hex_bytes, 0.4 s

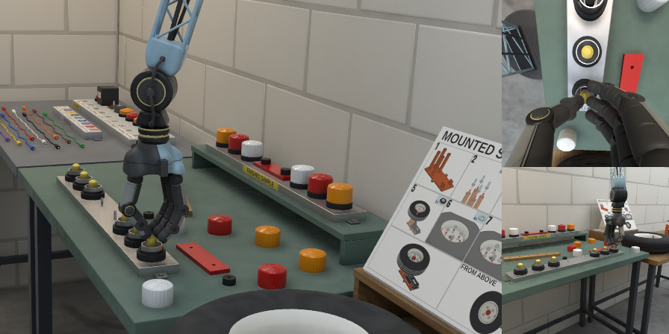R -170 515 1556, 0 100 1, 90 -1 43, 2, tips 0 -14 176, 30 11 178, 0 11 178, -30 11 178. Camera 1448, 1 24 97, 100 -5 0

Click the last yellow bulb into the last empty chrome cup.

7FD8038C5800800800FFF8008277E68007FD7FB8007F17F68007FD7FB
